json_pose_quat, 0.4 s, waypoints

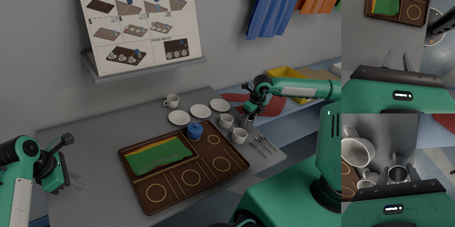R 522 -299 49, 0 1 -100, 12 -99 -1, 52. L 443 487 156, 1 -49 -87, -100 0 -1, 30. Base. Camera 0 461 774, 65 -39 -65, -46 -88 8
{"right": {"position": [0.522, -0.299, 0.049], "rotation": [0.003, -0.998, -0.062, 0.001], "gripper": 0.052}, "left": {"position": [0.443, 0.487, 0.156], "rotation": [0.175, 0.685, -0.684, 0.181], "gripper": 0.030}, "base": [0.000, 0.000, 0.000]}

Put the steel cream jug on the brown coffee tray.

{"right": {"position": [0.522, -0.296, 0.094], "rotation": [0.003, -0.998, -0.061, 0.001], "gripper": 0.049}}
